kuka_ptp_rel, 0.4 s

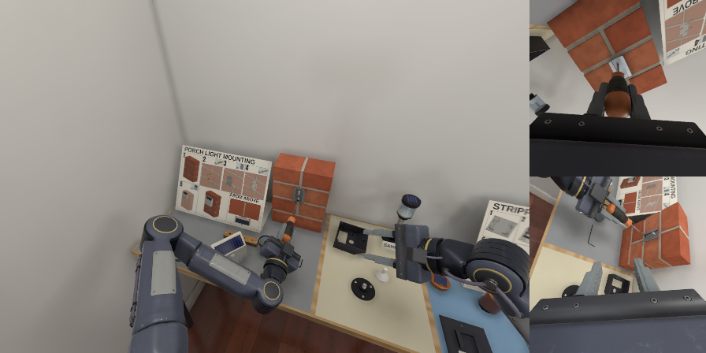R joints 55 78 115 115 100 -70 -60, 467 -101 285, 42 70 -58, 68 19 71, 48. L joints 37 78 49 127 -15 -91 77, 545 119 164, 100 1 0, -1 84 54, 29. Torso joints 518. Base. Camera 55 29 747, 76 27 -59, 33 -94 0

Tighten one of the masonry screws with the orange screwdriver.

R: PTP_REL {A1 0.01, A2 0.03, A3 -0.05, A4 0.00, A5 -0.04, A6 0.03, A7 -0.03}
L: PTP_REL {A1 -12.66, A2 -10.75, A3 -14.25, A4 -0.04, A5 7.77, A6 -2.57, A7 -30.47}
L: GRIP(0.0)
